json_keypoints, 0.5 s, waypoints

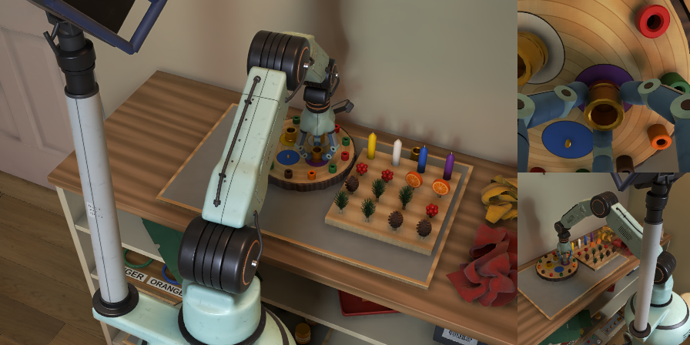R 577 67 61, 1 0 -100, -93 -38 -1, 31, tips 0 -23 146, 20 12 146, -21 11 146. Base. Camera -690 -456 1258, 64 35 -68, 45 -89 -4
{"arm": {"points": [575.9, 67.0, 181.4, 600.5, 76.6, 61.6, 553.7, 57.6, 61.2], "thumb": [0.0, -22.7, 146.3], "index": [20.3, 11.9, 146.3], "middle": [-20.9, 10.9, 145.9]}, "base": [0.0, 0.0, 0.000]}

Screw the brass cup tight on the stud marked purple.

{"arm": {"points": [574.9, 66.8, 181.5, 588.0, 92.8, 61.8, 564.3, 41.7, 61.3], "thumb": [0.0, -25.8, 146.3], "index": [21.9, 12.8, 146.3], "middle": [-22.4, 12.0, 145.9]}, "base": [-0.4, 0.2, 0.000]}
